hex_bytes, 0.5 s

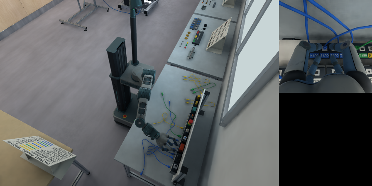R 242 1302 432, 73 61 -31, 67 -56 48, 44, tips 0 -29 158, 29 0 158, 0 34 160, -35 0 160. Base. Camera 1385, -1 81 59, 100 1 0

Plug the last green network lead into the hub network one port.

8C09633B0A8B8439A9CAE80081C7F77D78007F28007AD7E988C8007DC8008007FE
